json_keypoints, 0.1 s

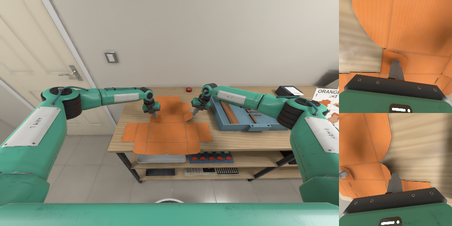R 690 -177 914, 0 29 -96, 0 -96 -29, 0. L 691 99 880, 0 -20 -98, 0 -98 20, 0. Base. Head 0 46. Camera 133 -3 1491, 70 0 -72, 0 -100 0
{"right": {"points": [689.6, -212.4, 1028.6, 690.0, -167.9, 916.7, 690.1, -187.0, 910.9]}, "left": {"points": [690.9, 122.7, 997.7, 690.9, 89.5, 882.0, 690.8, 109.1, 878.1]}, "base": [0.0, 0.0, 0.000], "head": [-0.001, 0.798]}

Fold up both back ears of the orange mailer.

{"right": {"points": [691.5, -190.9, 1029.4, 690.6, -137.7, 921.4, 690.8, -157.6, 913.6]}, "left": {"points": [691.5, 122.7, 987.2, 691.2, 88.6, 871.7, 691.1, 108.2, 867.7]}, "base": [0.1, 0.1, 0.000]}
